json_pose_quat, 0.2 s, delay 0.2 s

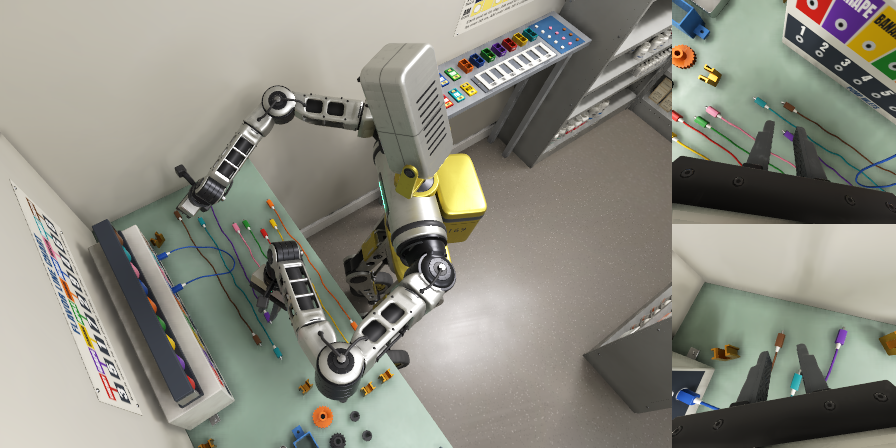R 642 -192 103, 50 -35 -79, -57 -82 0, 33. L 416 193 170, 26 29 -92, 75 -67 0, 25. Base. Camera 349 559 1277, -11 -47 -88, -99 14 5
{"right": {"position": [0.642, -0.192, 0.103], "rotation": [0.098, 0.904, -0.283, 0.305], "gripper": 0.033}, "left": {"position": [0.416, 0.193, 0.170], "rotation": [0.080, -0.894, -0.401, -0.183], "gripper": 0.025}, "base": [0.000, 0.000, 0.000]}

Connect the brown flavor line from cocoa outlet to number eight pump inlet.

{"right": {"position": [0.669, -0.191, 0.072], "rotation": [0.116, 0.885, -0.318, 0.321]}, "left": {"position": [0.431, 0.193, 0.153], "rotation": [0.109, -0.825, -0.527, -0.172]}}
